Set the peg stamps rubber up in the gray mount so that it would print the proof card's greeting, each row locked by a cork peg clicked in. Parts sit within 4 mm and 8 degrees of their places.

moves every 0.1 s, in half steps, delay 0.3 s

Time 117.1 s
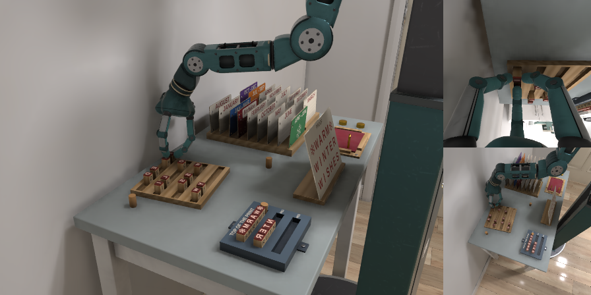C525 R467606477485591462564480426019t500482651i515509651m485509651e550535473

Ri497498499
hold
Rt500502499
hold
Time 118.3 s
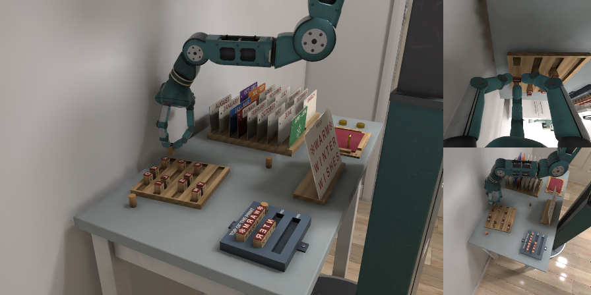C525 R467600476485591462564480426016t500483652i515508651m487507651e551536473

R596494431497476499500
R598496430497476499500
R595498430497476499500
R592500432497476499500
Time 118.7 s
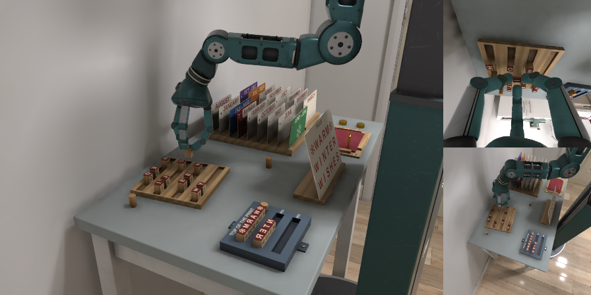C525 R482597466490591460573480434015t500483652i515508651m488507651e564537470

R587502435496478501500
R579502442496482501500
R559504458497486499500
R536506474500490500500
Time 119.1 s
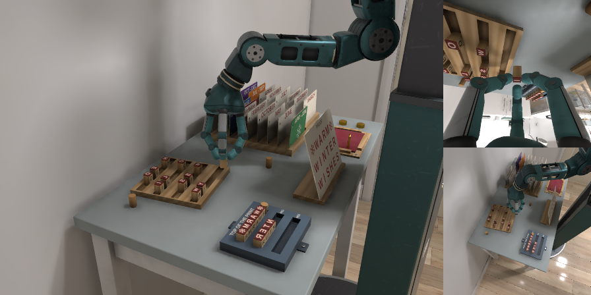C525 R503596450497591458583479449015t500483652i515508651m488507651e583535471

R516518487
R504532495497498499500
R499534498497500499500
R500526500
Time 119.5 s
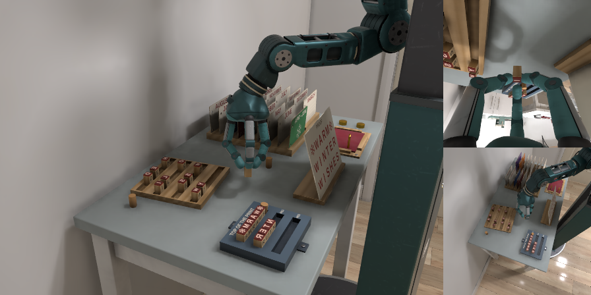C525 R514597443500590457588479457015t500483652i515508651m488507651e592533477

R500514500
hold
hold
R501504502499500503500
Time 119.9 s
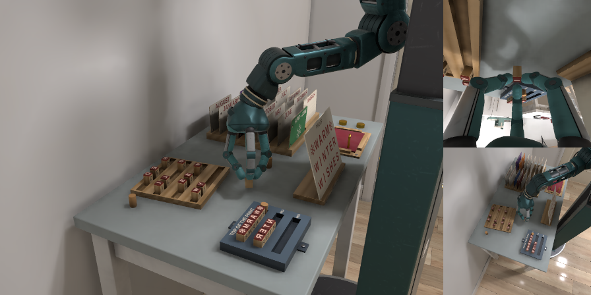C525 R515604442501590457588478457015t500483652i515508651m488507651e592533477

R501510502498498504500
R501514502
R501514502
R500510500
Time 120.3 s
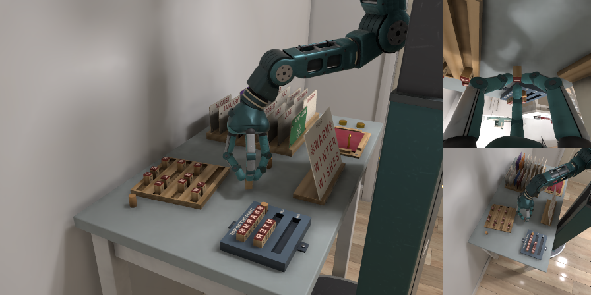C525 R515604442500590456588479457015t500483652i515508651m488507651e592533477

R500508500i499498499
Rt500501500i500499500
Rt500499500i501500500m499500500
Rt500498500i501501500m499501500
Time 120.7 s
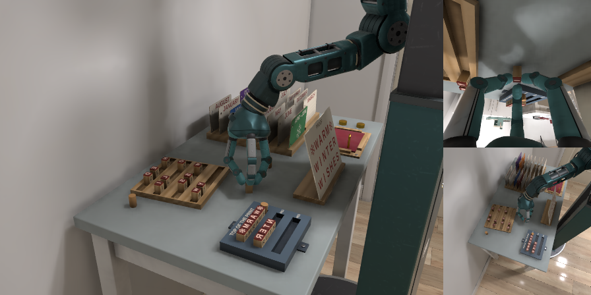C525 R515607442500590455589480458015t500483652i515508651m488507651e592533477

Rt500498500m498501500
Ri501501500
hold
Rm498501501
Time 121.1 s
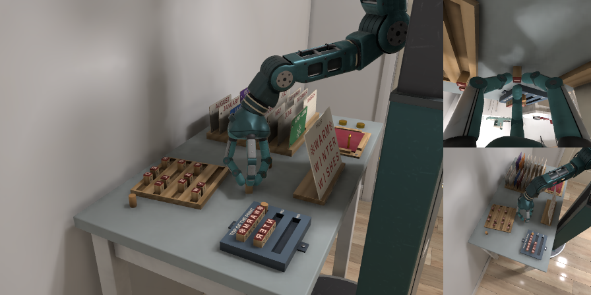C525 R515608442500590456589480458018t500481652i516509652m487507651e592533477

Rt500499500i501501500m497502501
Ri501501501m496502502
hold
Rt500498501i502501501m497502501
R500498500
R500496500
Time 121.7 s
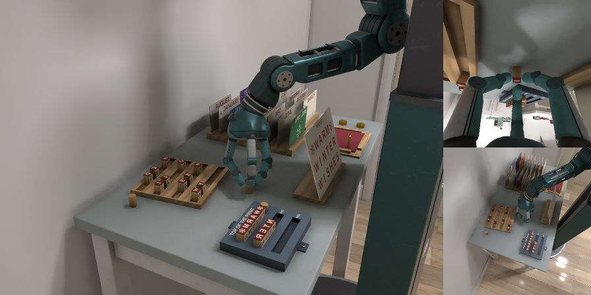C525 R515608442500590456589480458023t500480652i517510652m483510652e592533477

R500492500t500499500
R500486500
R500480500
R500476500502498499500t500501500i499499500m501499500
R498482501507490496500t500504499i495497498m505497498
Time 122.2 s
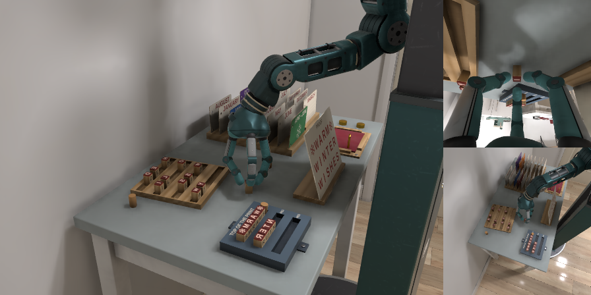C525 R515607442500590456589480458027t500478653i519511653m481511653e592533477

R497492499513478494500t500502500i499499500m501499500
R496496498526458492500
R495496496538442489500
R495494496545436492500
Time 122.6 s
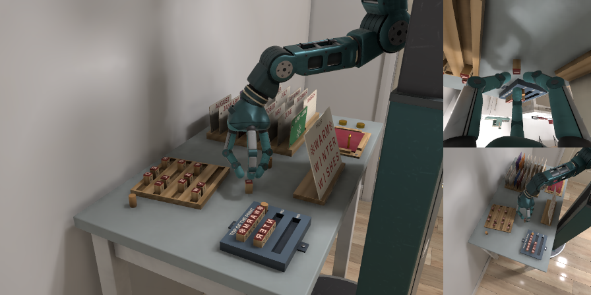C525 R515602442502591458590480461025t500479652i518510652m482510652e592533477

R498494497545436496500
R501496497544436502500
R502496496542438506500
R503496498540442509500
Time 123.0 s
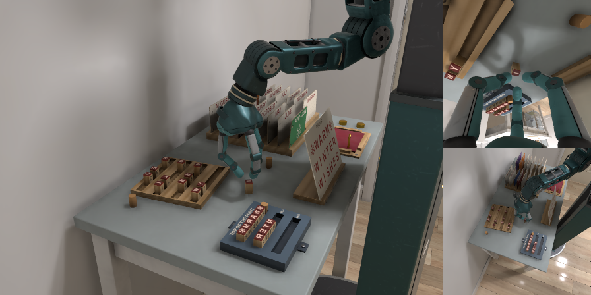C525 R515602443519597487598480493023t500480652i517510653m483510652e580536477

R503498498534448511500
R502500499524462511500
R502502499513476508500
R503508501505488504500
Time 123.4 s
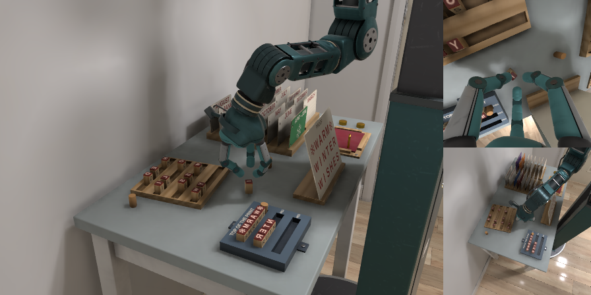C525 R515601443512595528593480532024t500480652i517510653m483510652e574537476

R501514502
R500510500
hold
hold
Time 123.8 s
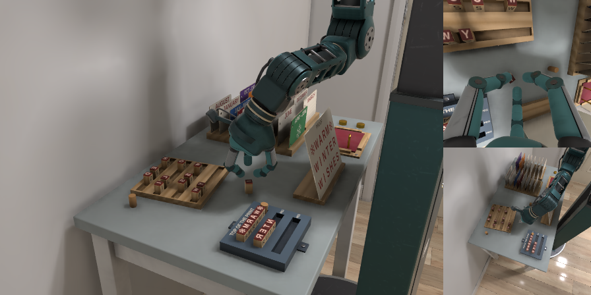C525 R515601443499591541586480548024t500480652i517510653m483510652e573536478

hold
R501510502
R499520503500498500500
R499522503
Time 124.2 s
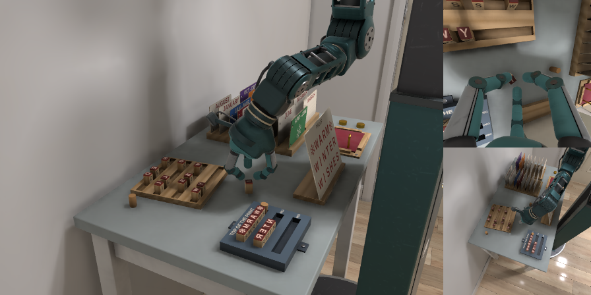C525 R515602443499591541586480548024t500480652i517510653m483510652e573536478

R500516500500498500500
R499510498
Rt500503500i497498500m502499500
R500502500t500503499i496498499m503498499
